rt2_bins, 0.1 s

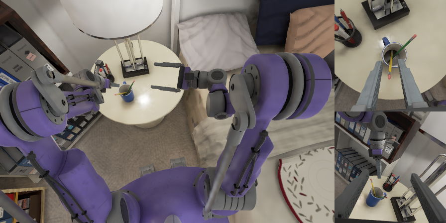R 399 -51 381, 44 87 -21, 86 -34 37, 80. L 507 156 203, 38 -27 -89, -39 -91 11, 30. Camera 13 -12 975, 35 -8 -93, -22 -98 0

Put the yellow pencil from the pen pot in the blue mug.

0 128 128 128 128 128 128 0 114 132 135 128 128 128 160
